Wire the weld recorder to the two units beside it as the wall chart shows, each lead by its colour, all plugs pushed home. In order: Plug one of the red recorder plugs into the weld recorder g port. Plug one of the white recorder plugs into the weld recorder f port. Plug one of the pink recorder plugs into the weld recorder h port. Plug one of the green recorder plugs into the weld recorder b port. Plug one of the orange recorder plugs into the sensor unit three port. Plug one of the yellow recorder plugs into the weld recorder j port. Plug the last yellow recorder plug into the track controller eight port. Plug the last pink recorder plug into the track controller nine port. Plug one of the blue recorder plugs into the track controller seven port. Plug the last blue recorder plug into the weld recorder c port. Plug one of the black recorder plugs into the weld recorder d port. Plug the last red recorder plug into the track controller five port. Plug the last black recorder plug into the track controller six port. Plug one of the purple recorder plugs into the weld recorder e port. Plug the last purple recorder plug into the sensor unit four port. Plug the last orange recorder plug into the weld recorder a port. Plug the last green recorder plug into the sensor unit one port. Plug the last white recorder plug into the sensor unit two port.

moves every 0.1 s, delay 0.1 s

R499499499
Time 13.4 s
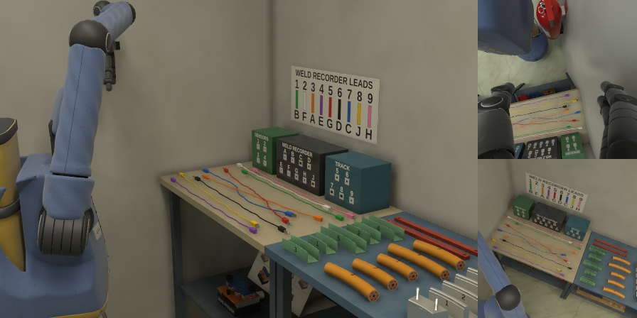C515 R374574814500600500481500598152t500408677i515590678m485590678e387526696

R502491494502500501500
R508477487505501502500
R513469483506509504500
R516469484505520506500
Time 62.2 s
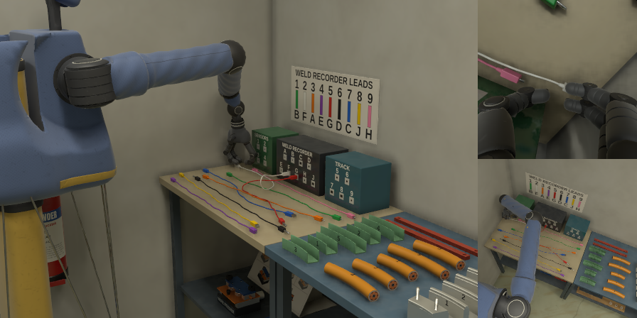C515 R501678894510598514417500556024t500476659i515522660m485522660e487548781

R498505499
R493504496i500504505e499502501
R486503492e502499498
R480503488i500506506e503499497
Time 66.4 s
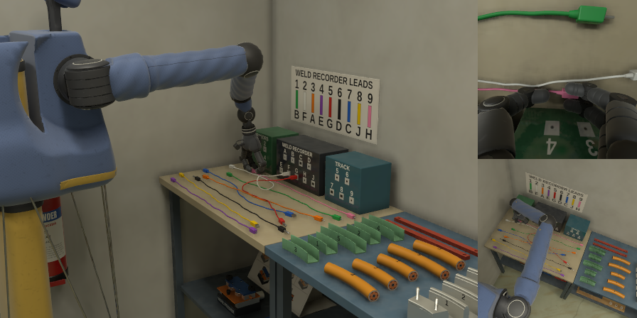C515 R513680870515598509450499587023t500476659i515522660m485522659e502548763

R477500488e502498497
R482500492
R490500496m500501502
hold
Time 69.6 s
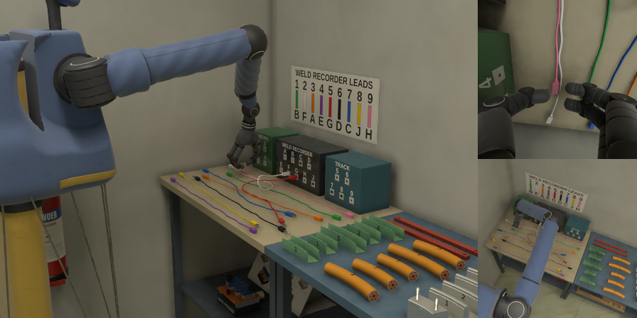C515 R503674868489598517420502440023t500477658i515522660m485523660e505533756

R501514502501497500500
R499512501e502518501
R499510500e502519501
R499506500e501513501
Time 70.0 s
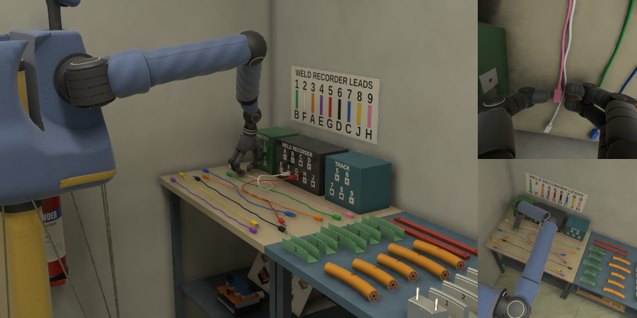C515 R503680869488598517422502437023t500477658i515522660m485523660e504538758

Re499507503
hold
Rt500504501i500496500m500495500
Ri500495500
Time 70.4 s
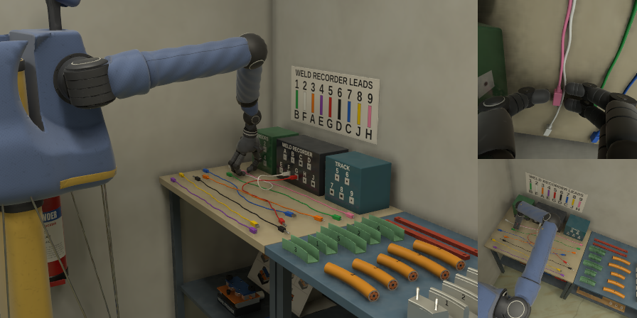C515 R503681869488598517422502437023t500477658i515522660m485523660e505541758

Rt500504500i500495500m500495500
Rt500504500i500495500m500495500
Ri500495500m500495500
R499499500t500498500i500495500m500495500
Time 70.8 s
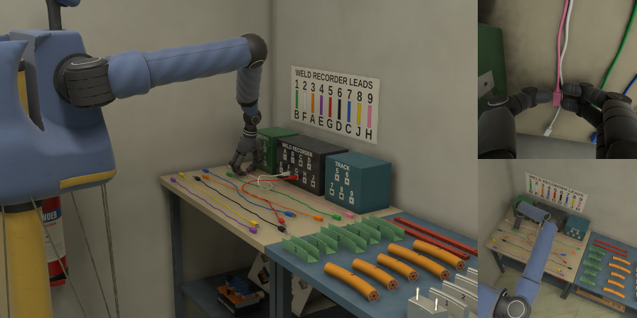C515 R503681869488598517422502437012t500482659i515516660m485516660e505541758

Ri500495500m500495500
Ri500495500m500500499
Ri500495500
Ri500495500
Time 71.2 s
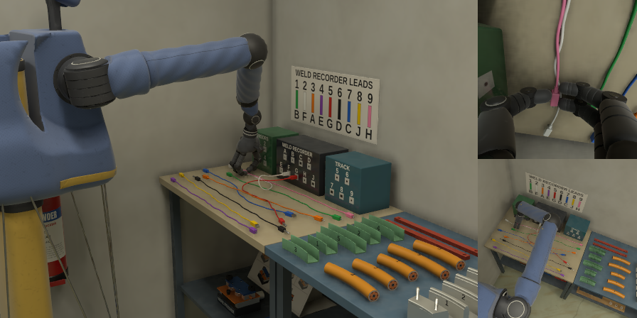C515 R503681869488598518422502437010t500479659i515511660m485513660e505541758

Ri500495500m500501500
Ri500495500
Ri500494500
Rt500509497i500495497m500495498
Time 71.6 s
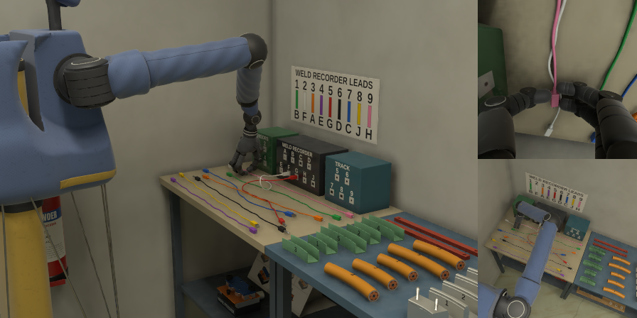C515 R503681869488598518422502437009t500479659i515507661m485514660e505541758

Rt500516492i500491493m500490495
Rt500521489i500487491m500486493
Ri500486491
Rm500487494
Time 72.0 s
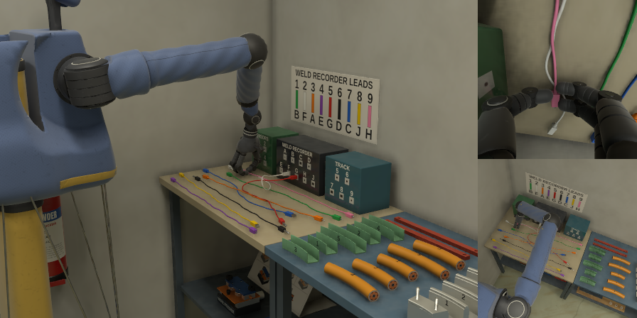C515 R503681869488598518422502437005t500481659i515507660m485512658e505541758

Rt500519488i500485491
Rt500516490i500487492m500489495
Rt500515492i500489494m500491497
hold
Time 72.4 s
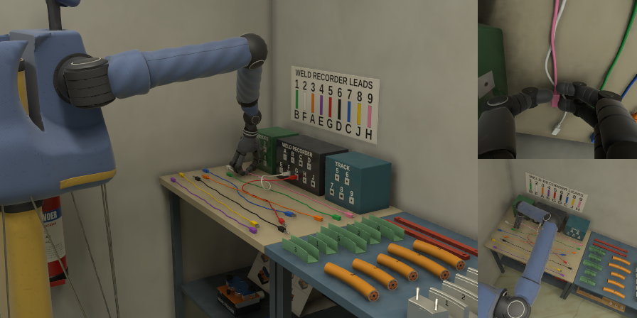C515 R503681869488598518422502437005t500481660i515507660m485512659e505541758

Rt500516490i500487492m500489495
R500500504t500518489i500485491m500488494
R501500506t500519488m500487494
R501500505t500514491i500491493m500492496
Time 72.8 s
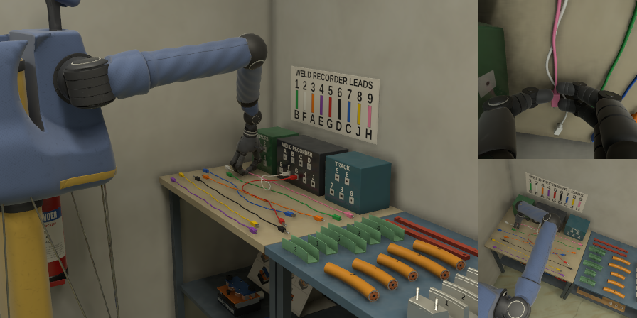C515 R504681870488598518422502437005t500482660i515507661m485512659e505541758

Rt500504496i500504497m500501499
R499500501t500498499i500512499m500507501
Rt500496500i500512500m500508502
Rt500495500i500511500m500508502
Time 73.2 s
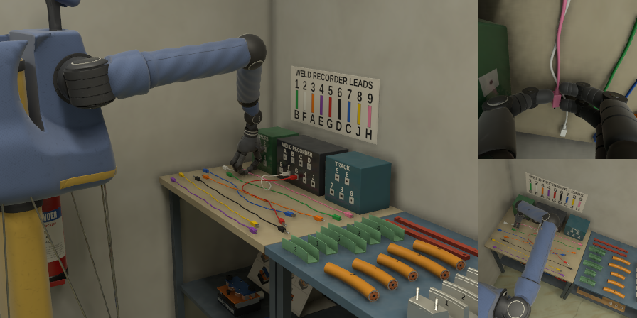C515 R504681871488598518422502437011t500482658i515514659m485516659e504542759

Rt500498500i500505501m500504501
Ri500503501m500501500
Rm500499500
Ri500501501
Rt500505500i500497501m500496500
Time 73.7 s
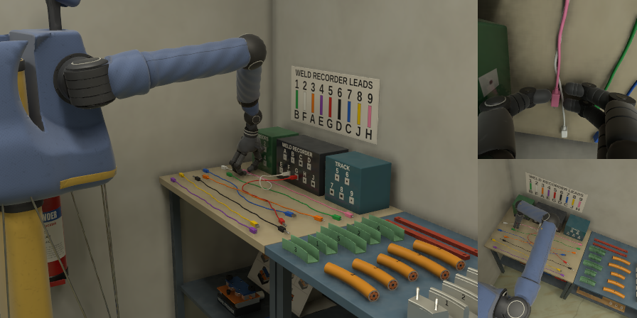C515 R504681871488598518422502437020t500478659i515520660m485520660e504541759

Ri500496501m500495500
Ri500496501m500495500
Rt500503500i500495500m500495500
Rt500499500i500495500m500495500
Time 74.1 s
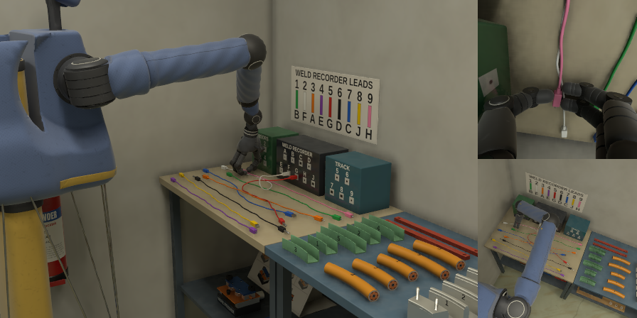C515 R504681871488598517422502437011t500483659i515516660m485516660e504541759

Rt500498500i500495500m500500499
Ri500495500m500501499
Ri500495500
Ri500495500
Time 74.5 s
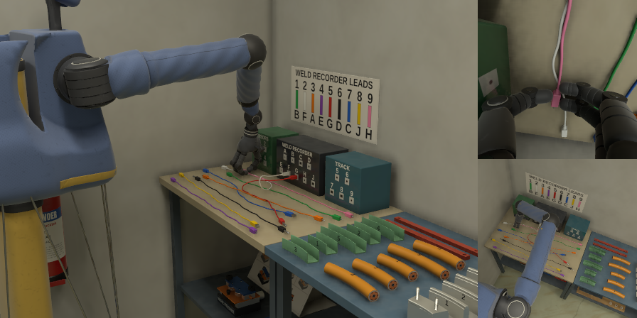C515 R504681871488598518422502437010t500481659i515511660m485515660e504541759

Ri500495500
Ri500495500
Rt500502499i500499499
Rt500509496i500495497m500495498
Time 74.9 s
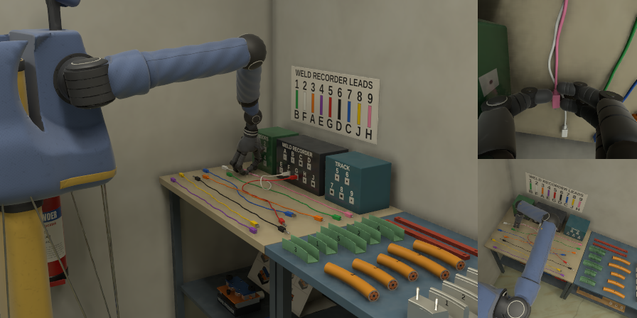C515 R504681871488598517422502437009t500480659i515508661m485515660e504541759

Rt500515492i500491494m500489495
Rt500518490i500487492m500486493
Ri500486492
Rt500515492i500488494m500489495
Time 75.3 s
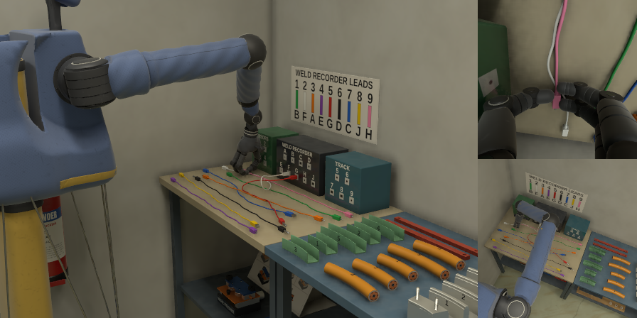C515 R504681871488598517422502437005t500483659i515508660m485514659e504541759

Rt500513493i500489495m500490496
Ri500489494
hold
R499499500t500507495i500497496m500496497
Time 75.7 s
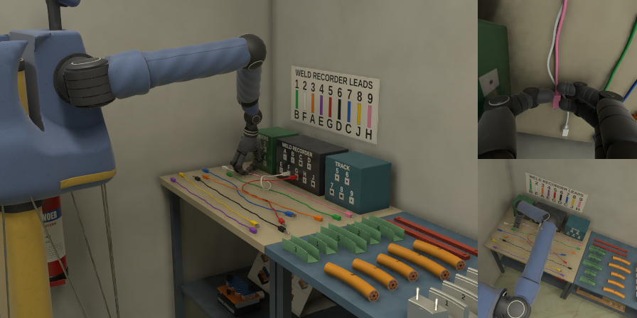C515 R504681871488598518422502437005t500483659i515508660m485513660e504541759

R499498500t500495498i500511499m500508499
Rt500487499i500514499m500513500
Rt500485501i500520501m500515501
Ri500515501
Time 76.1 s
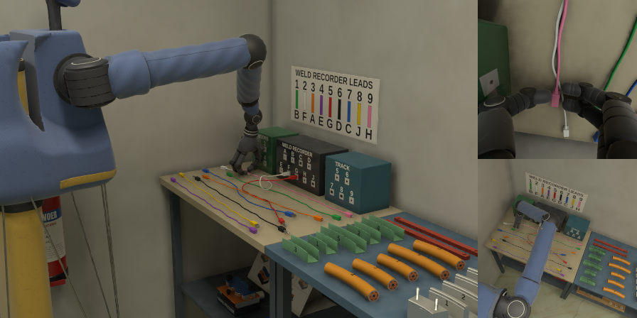C515 R504681871488598517422502437021t500477658i515518659m485522659e504541759

Rt500491501
Rt500492501i500506501
Rt500492501i500505501
hold
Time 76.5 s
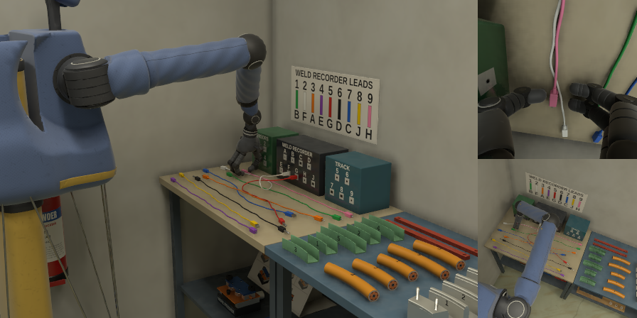C515 R503681871489598518422502437037t500470659i515529659m485530660e504541759

R502497502
R502491502t500495500
R502484502i500503502
R502479501i500500501
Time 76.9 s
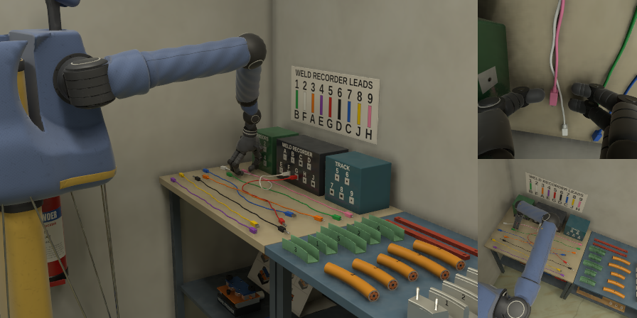C515 R503680871489598518422503437041t500468659i515532660m485530660e504541759

R502477501i500498500
R502478501t500497499i500497499
R502480501
R502487501
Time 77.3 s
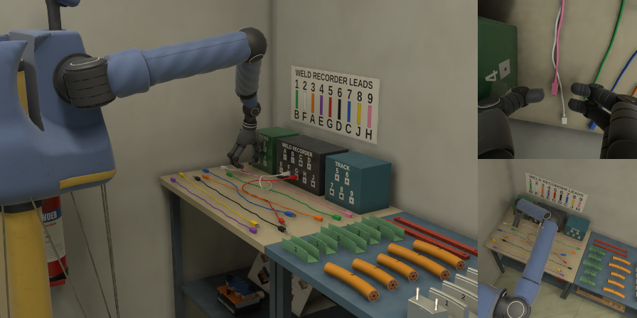C515 R503672871489598518422503437040t500467659i515531660m485530660e505536757

Rt500498500
R502497502
hold
Rt500502500i500496500m500496500
R501499501499497501500t500504500i500495500m500495500
R500500501499494501500t500504500i500495500m500495500
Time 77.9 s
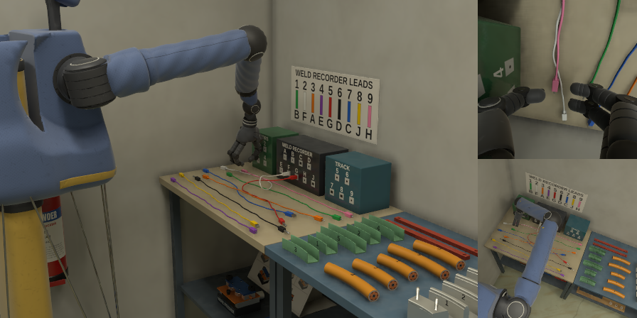C515 R503670871489598518422503437038t500469658i515529660m485529660e505534757

R498503502499490501500t500503500i500495500m500495500
R497504502499487501500t500502500
R497503501499489500500t500503500
R496501500500492500500t500500499
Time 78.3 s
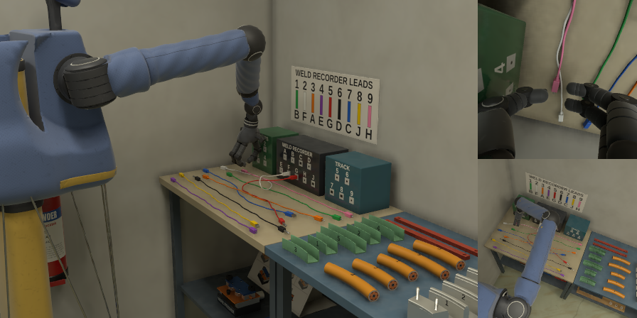C515 R504671871486598516431502428027t500474659i515523660m485523660e503534759

R497500500500496500500t500504497i500495498m500495498
Rt500501500i500499500m500499500
Rt500504499i500496499m500496499
Rt500500502i500502501m500502501
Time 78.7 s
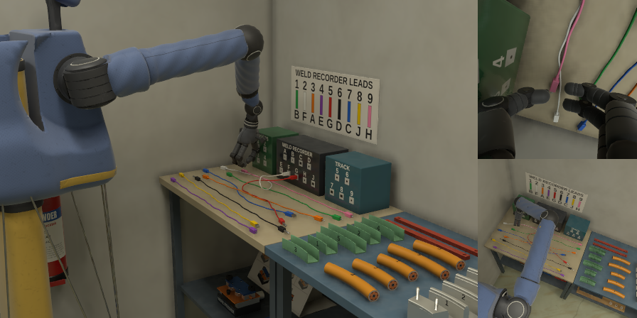C515 R503672871485598514437502423021t500477657i515520659m485520659e502534761

R499499500500501500500
R499498499500505500500
R499497499499511500500
R499497499499517500500
R499497500500520500500e505506494
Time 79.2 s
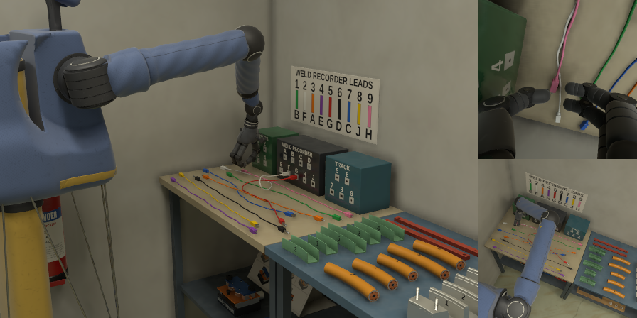C515 R503672871486598515431501428022t500477659i515522660m485521660e503535759

R500497498499523499500
R501495499499525499500
R500496499499526500500
R500496499499527500500
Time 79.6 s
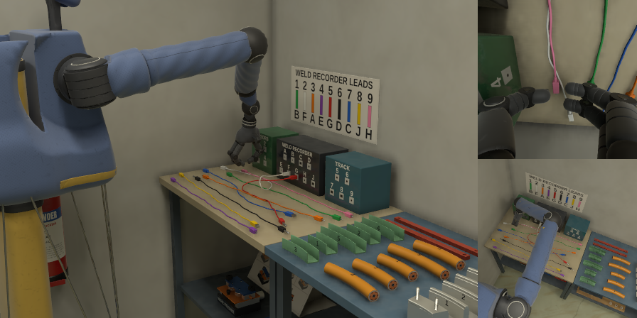C515 R504671871492598518411501454022t500477659i515522660m485522660e505536756

R500496499499527500500
R500496499499527500500
R500496499499527500500
R500496499499527500500e499507503
